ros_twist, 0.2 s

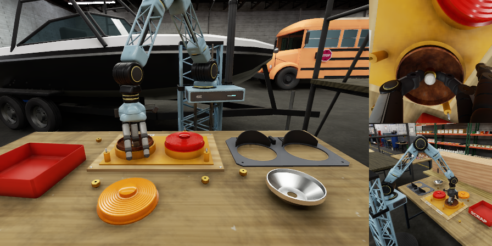R 558 -390 28, 1 0 -100, 98 22 1, 23, tips 0 -25 175, 30 111 168, 0 21 177, -30 112 167. Base. Camera 1264 -262 341, -95 10 -31, 11 99 -1

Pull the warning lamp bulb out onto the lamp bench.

twist: {linear: {x: 0.000, y: 0.000, z: 0.000}, angular: {x: 0.00, y: 0.00, z: 0.00}}
gripper: {position: 0.008}
thumb: {thumb_x: 0.000, thumb_y: 0.000, thumb_z: 0.000}
index: {index_x: 0.000, index_y: -0.022, index_z: 0.017}
middle: {middle_x: 0.000, middle_y: 0.000, middle_z: -0.005}
ring: {ring_x: 0.000, ring_y: -0.022, ring_z: 0.017}
cmd_vel: {linear: {x: 0.000, y: 0.000}, angular: {z: 0.00}}
